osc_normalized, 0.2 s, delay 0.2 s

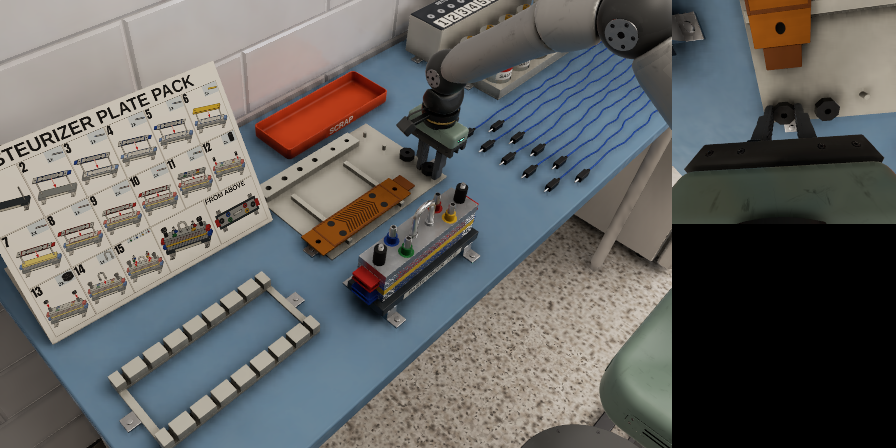R 616 10 879, 0 0 -100, 100 -2 0, 29. Base. Camera 95 825 1724, 47 -50 -73, -70 -71 4

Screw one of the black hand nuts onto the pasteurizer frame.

[0.000, 0.000, 0.142, 0.000, 0.000, 0.000, 1.00, 0.000, 0.000, 0.000]
